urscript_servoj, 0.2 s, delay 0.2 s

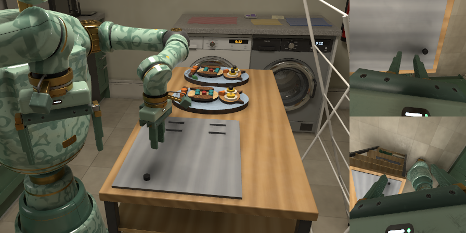R joints 128 52 -103 99 -112 121 -135, 481 -284 267, 1 0 -100, -65 -76 0, 110. L joints 97 22 -91 100 122 -107 117, 461 55 97, 0 0 -100, 8 -100 0, 30. Torso joints 305. Base. Camera 912 -630 594, -44 77 -45, 87 49 -2
servoj([2.2393, 0.9032, -1.7912, 1.7205, -1.9600, 2.1177, -2.3612]) # right
rq_move(0) # right
servoj([1.6884, 0.3835, -1.5887, 1.7470, 2.1364, -1.8739, 2.0465]) # left
rq_move(185) # left
set_torso([0.305])
set_base([0.000, 0.000, 0.0000])

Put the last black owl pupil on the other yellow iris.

servoj([1.6377, 0.1885, -1.6127, 1.5892, 2.0651, -1.8148, 2.0583]) # left
rq_move(176) # left
